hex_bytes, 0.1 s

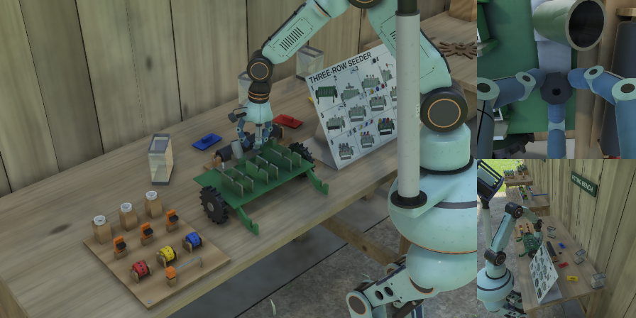R 13 951 1534, -10 100 -2, -14 1 99, 26, tips 0 -20 146, 18 11 146, -18 11 146. Base. Camera 1054, -2 55 84, 100 4 0

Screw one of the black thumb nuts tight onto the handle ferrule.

8008038087EA8048F6EBE800800800800800800800800800800800800
